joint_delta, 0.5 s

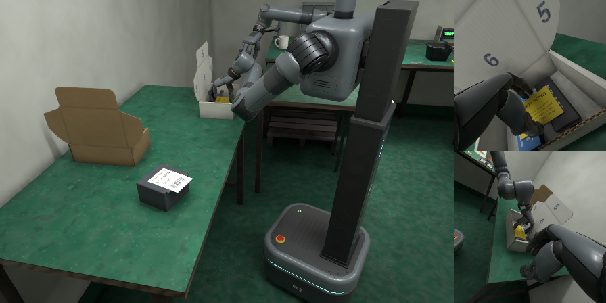R joints 43 76 -35 91 125 -73 -64, 566 -290 179, 2 17 -99, 15 97 17, 31, tips 17 23 123, 26 70 125, 6 71 125, -15 71 121. L joints 41 12 -58 90 3 -97 87, 573 -26 48, 2 1 -100, -92 -39 -2, 68, tips 17 -4 124, 27 -89 125, 6 -89 125, -13 -40 66. Torso joints 642. Base. Camera -259 1156 662, 48 -70 -54, -83 -55 -2

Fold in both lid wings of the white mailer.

R564450464458458517654499t500500500i500500500m500499500r500500500 L472534574640519460482474t500487500i499515500m500515500r500500500 T501 B500500500
